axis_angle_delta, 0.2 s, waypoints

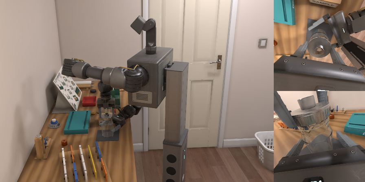R 335 55 58, 41 88 -24, 91 -42 0, 110. L 333 52 143, 0 0 -100, -93 -36 0, 73. Base. Camera -464 1656 1016, 32 -87 -37, -94 -34 -1

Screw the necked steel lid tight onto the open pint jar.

right position: 0.1 0.4 -0.1; rotation: -0.67 0.71 -0.24 0.1
left position: 0.0 0.0 -0.5; rotation: 0.00 0.00 -1.00 8.5; gripper: 7.0
base: 0.0 0.0 0.0
